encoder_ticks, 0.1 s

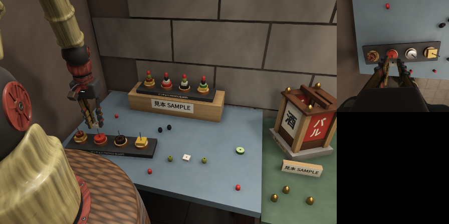R joints -30 31 39 87 0 22 19, 502 271 127, 0 0 -100, 19 -98 0, 24. Torso joints 416. Base. Camera -76 -282 685, 75 32 -58, 36 -93 -5
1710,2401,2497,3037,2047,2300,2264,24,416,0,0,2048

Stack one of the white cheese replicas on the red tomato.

1709,2404,2497,3035,2055,2296,2249,18,416,0,0,2048
